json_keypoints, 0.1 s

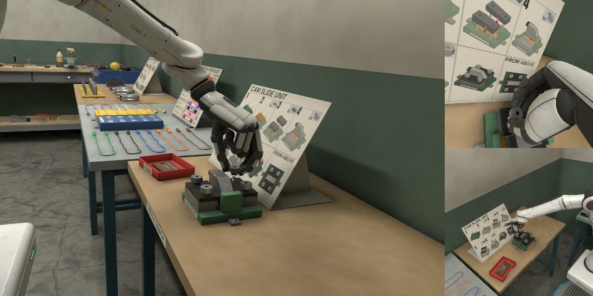R 648 208 94, 1 1 -100, 86 -51 0, 18, tips 21 47 176, 34 85 178, 8 87 177, -15 61 79, -32 60 72. Base. Camera 316 -655 389, 32 91 -26, 95 -32 4
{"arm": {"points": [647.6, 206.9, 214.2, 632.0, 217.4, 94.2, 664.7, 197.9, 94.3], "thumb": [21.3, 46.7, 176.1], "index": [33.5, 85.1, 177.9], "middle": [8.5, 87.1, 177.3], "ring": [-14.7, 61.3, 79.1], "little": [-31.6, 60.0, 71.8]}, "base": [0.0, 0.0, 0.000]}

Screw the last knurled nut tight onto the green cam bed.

{"arm": {"points": [649.3, 207.4, 209.0, 638.6, 213.8, 89.1, 658.2, 202.1, 88.9], "thumb": [22.4, 57.1, 173.2], "index": [32.6, 80.0, 176.5], "middle": [8.4, 82.0, 175.2], "ring": [-14.6, 60.9, 79.3], "little": [-30.6, 59.5, 72.1]}, "base": [0.1, 0.0, 0.000]}
